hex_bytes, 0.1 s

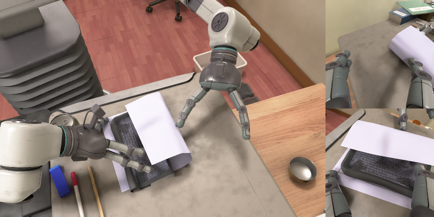R -116 521 313, 62 68 39, 65 -17 -74, 126, tips 0 -98 130, 12 74 147, -12 102 130. L 81 485 318, -21 53 -82, -95 9 30, 126, tips 0 75 145, 12 -74 147, -12 -74 147. Camera 571, -5 79 61, 100 7 0

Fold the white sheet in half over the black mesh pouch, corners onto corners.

8018008018008008000008008348238008008008008008007FF7FF7FF800800800000800800800800800800800800800
